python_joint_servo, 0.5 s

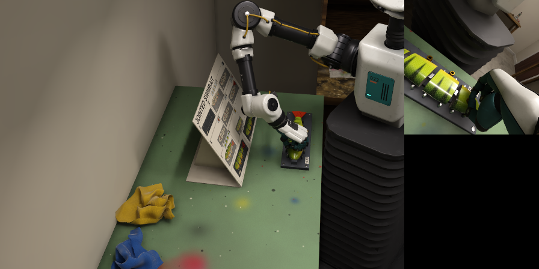R joints -38 124 126 -35 39 62, 254 -196 42, -1 1 -100, -51 86 1, 0, tips 17 41 105, 20 50 107, 7 44 64, -10 41 57, -21 40 52. Torso joints 270. Base. Camera 1463 481 1226, -57 -53 -63, -64 76 -5
arm.servo_j([-0.670, 2.166, 2.194, -0.607, 0.680, 1.079])
arm.gripper.move(0.000)
arm.move_thumb(0.017, 0.041, 0.105)
arm.move_index(0.020, 0.050, 0.107)
arm.move_middle(0.007, 0.044, 0.064)
arm.move_ring(-0.010, 0.041, 0.057)
arm.move_little(-0.021, 0.040, 0.052)
torso.move(0.270)
base.move(0.000, 0.000, 0.000)

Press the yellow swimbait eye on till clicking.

arm.servo_j([-0.561, 2.125, 2.216, -0.665, 0.761, 1.175])
arm.gripper.move(0.012)
arm.move_thumb(0.017, 0.028, 0.107)
arm.move_index(0.018, 0.066, 0.108)
arm.move_middle(0.006, 0.044, 0.073)
arm.move_ring(-0.010, 0.040, 0.063)
arm.move_little(-0.021, 0.039, 0.058)
